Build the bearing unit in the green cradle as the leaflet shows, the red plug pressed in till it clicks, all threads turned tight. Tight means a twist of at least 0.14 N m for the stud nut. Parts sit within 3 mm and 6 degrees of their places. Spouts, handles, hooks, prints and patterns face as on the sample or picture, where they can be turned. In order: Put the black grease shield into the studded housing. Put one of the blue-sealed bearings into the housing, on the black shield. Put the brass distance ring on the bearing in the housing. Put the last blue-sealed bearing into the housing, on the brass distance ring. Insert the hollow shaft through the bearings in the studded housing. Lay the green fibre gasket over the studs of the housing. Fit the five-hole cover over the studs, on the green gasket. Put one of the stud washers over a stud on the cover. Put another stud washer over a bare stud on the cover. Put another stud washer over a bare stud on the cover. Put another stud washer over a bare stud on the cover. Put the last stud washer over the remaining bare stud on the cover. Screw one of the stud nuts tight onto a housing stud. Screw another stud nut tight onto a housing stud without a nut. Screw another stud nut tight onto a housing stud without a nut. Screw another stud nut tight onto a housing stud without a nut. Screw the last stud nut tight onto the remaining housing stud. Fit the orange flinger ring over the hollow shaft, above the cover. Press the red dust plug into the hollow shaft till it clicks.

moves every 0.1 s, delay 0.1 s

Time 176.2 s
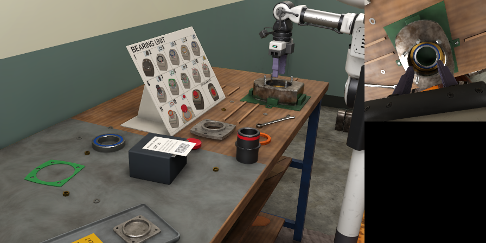C522 R586600620501600500557499582051e657554564

R464481468
R460488459
R460495455
R461499452
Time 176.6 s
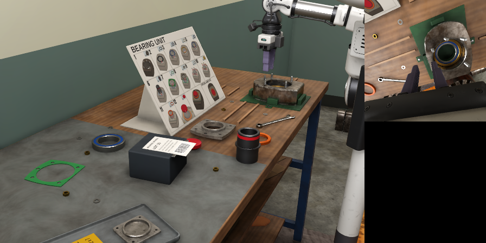C522 R572593606501600501557499582028e652548565

R462500452
R463500452
R462500452
R462500452
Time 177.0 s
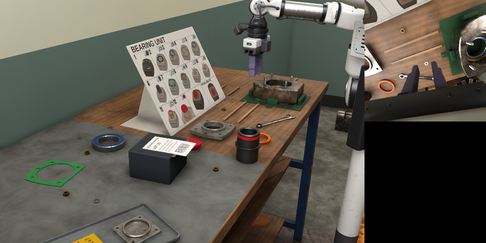C522 R557593587501600501557499582028e645545567

R461500453
R460500455499500501500e464495508
R458500456e459496508
R455500458
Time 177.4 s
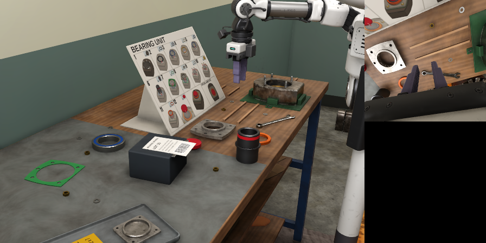C522 R541593568500600500557499582028e633541570

R453500461e448501507
R451499463e444510507
R450500466e442508502
R448500469e442500495
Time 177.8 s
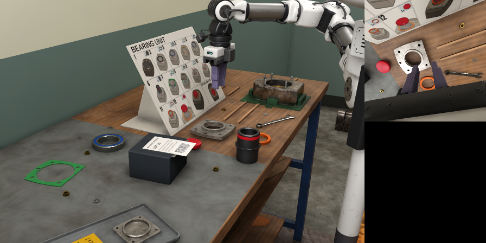C522 R522593553500600500557500582028e613542572

R447499471e442497490
R445499473
R444500476
R442500479
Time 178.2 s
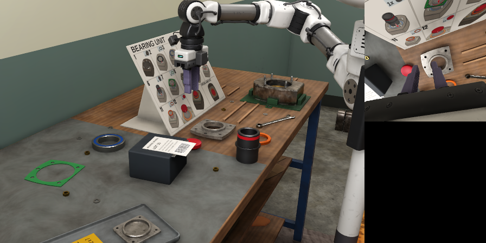C522 R500593541501600500557500582028e589542569

R442500480
R442501480
R442503480
R443508480
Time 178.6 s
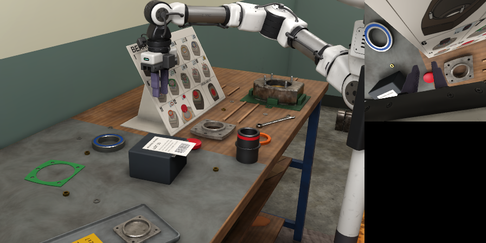C522 R477593532501600500557500582028e566543559

R445515480
R448524480500500502500
R452531480
R458538481
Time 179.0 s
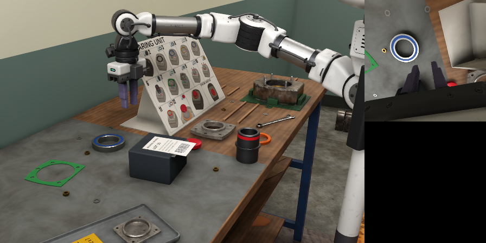C522 R456600524500600500557500582028e546549544

R464540482
R475535487
R484525492
R493513498
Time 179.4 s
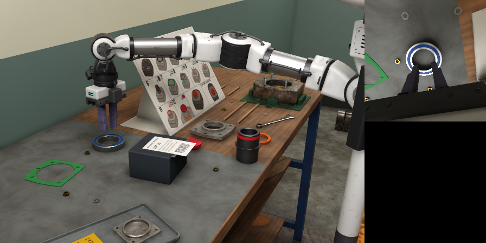C522 R443614517500600500557500582028e534558529

hold
hold
hold
R501505500
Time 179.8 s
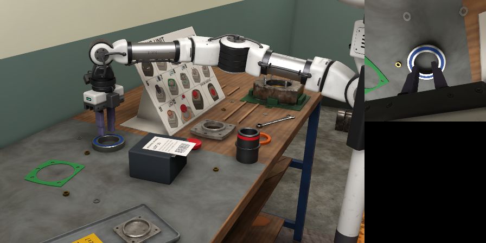C522 R442616516500600500557500582028e532560527

R503511500501500500500
R503516501501500499500
R502516501
R501514500
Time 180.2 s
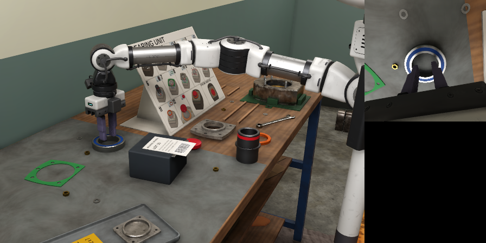C522 R443621517500600501557499582028e533562528

R501512500500500500532
R500508500
hold
R500501500
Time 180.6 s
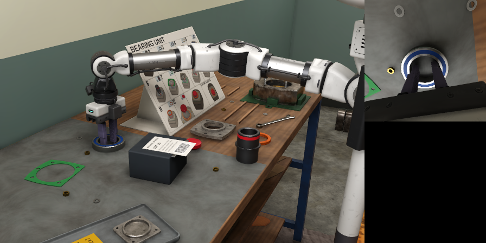C522 R443625517500600501557499582033e533564529

hold
hold
hold
hold
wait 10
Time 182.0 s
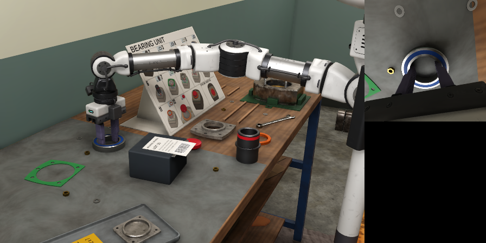C522 R443625516500600501557499582042e533564529

R500492500
R500481500
R500463500
R501450500
R507442502
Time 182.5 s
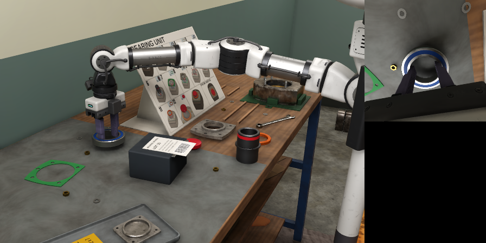C522 R443619517501600501557499582042e533561528

R514443505
R526451510
R536461514
R546475518
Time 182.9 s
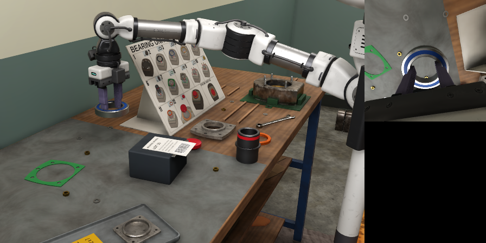C522 R449597518500600501557499582042e537550532

R553485521
R556494522
R557498522
R557500522
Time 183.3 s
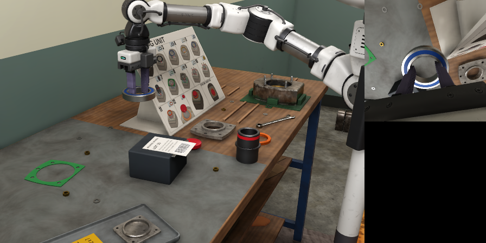C522 R468590527500600501557499582043e555543550

R557500522
R556500522
R556500523e554500525
R556500524
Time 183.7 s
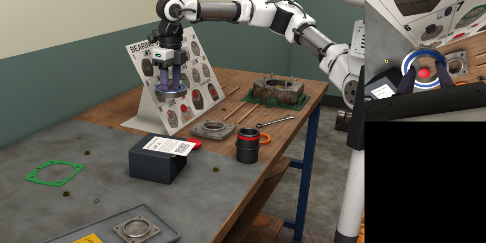C522 R491590535499600501557500582043e576540563

R555500526
R554500528
R552499531
R550499533
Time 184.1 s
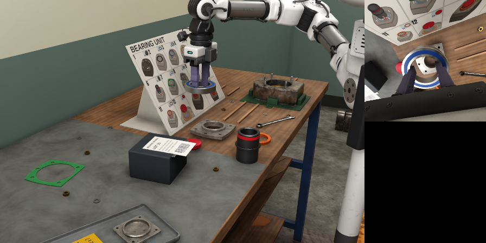C522 R512590546499600501557500582043e599540571

R548499536
R547500538
R545499540
R543499541
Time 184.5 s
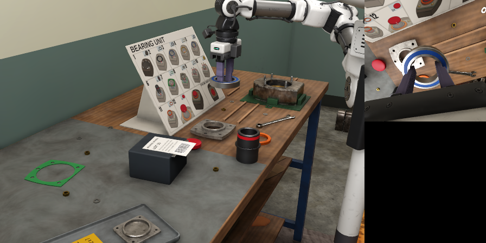C522 R532590560499600501557500582043e621543572

R541499543
R539499545e536512494
R538499546e531513494
R536499547
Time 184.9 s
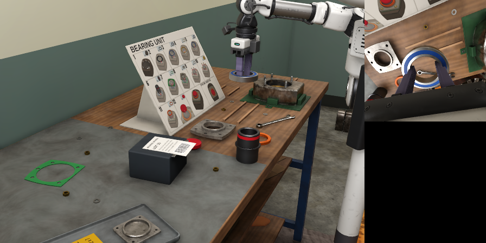C522 R549590577500600500557500582043e638547570

R536498548
R536499548
R537500547
R538505545e518495490
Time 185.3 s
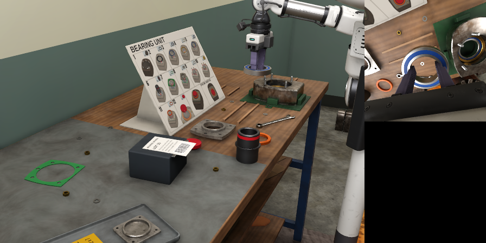C522 R563590596500600500557500582043e647551568

R538509543e517494490
R539515540501500501500
R537518535
R530518525
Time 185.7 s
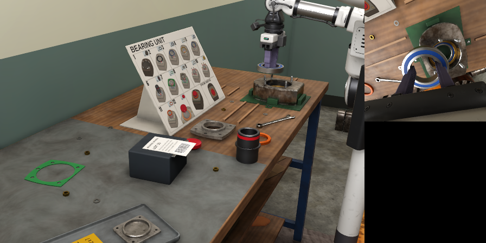C522 R579594614499600500557500582043e654551565

R519512516
R508506506
R503501502
hold
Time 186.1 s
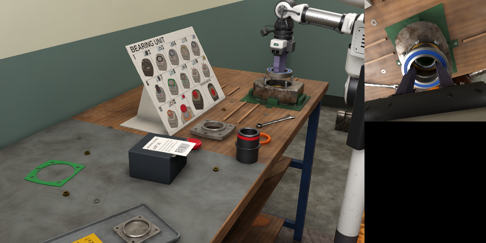C522 R588600621499600500557500582043e657555564

hold
hold
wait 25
R499501500500500499500
R499504499
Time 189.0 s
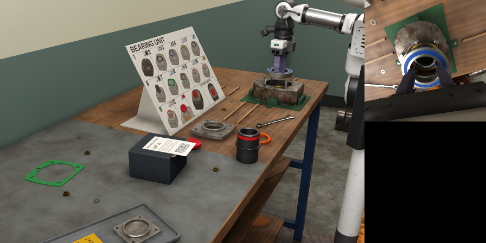C522 R588600621499600501557500582043e658555564

R499508499499500499500
R500511499
R500513500
R500513500
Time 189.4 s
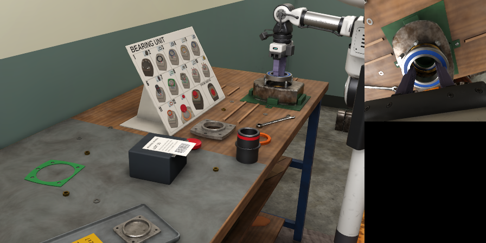C522 R588605621500600500557500582043e657556565

R500511500
R500509500
R501508500
R500510500
